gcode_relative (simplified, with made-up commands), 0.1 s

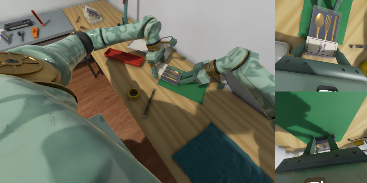R 648 115 22, -16 55 -82, -96 -28 0, 40. L 608 240 26, 9 -41 -91, -97 -26 2, 90. Base. Camera 253 49 423, 36 37 -86, 72 -69 0

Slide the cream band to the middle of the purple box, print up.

T2 G91 G1 X2.0 Y-8.2 Z-0.1 A0.0 B0.0 C0.0 S82.6
